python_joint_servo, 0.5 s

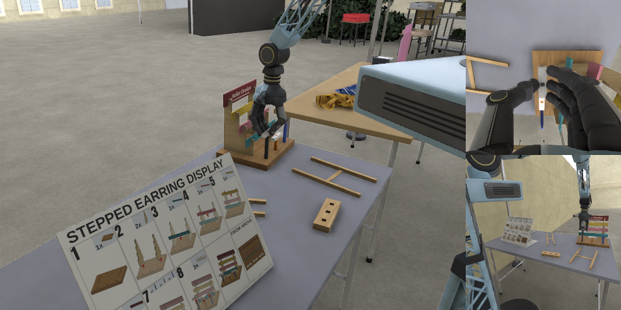R joints 11 67 19 85 -31 32 -9, 804 21 149, 2 2 -100, 84 54 3, 11, tips 0 -19 175, 30 14 178, 0 15 178, -30 16 178. Torso joints 795. Base. Camera -296 690 662, 81 -39 -44, -43 -90 1
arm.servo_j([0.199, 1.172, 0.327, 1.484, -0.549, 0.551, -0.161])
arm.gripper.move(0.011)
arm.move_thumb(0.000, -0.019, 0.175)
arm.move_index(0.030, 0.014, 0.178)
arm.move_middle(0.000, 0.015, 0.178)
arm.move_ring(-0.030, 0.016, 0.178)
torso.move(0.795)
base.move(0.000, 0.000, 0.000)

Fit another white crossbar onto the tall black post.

arm.servo_j([0.200, 1.169, 0.327, 1.488, -0.549, 0.551, -0.161])
arm.gripper.move(0.017)
arm.move_thumb(0.000, -0.023, 0.175)
arm.move_index(0.030, 0.018, 0.178)
arm.move_middle(0.000, 0.019, 0.178)
arm.move_ring(-0.030, 0.021, 0.178)
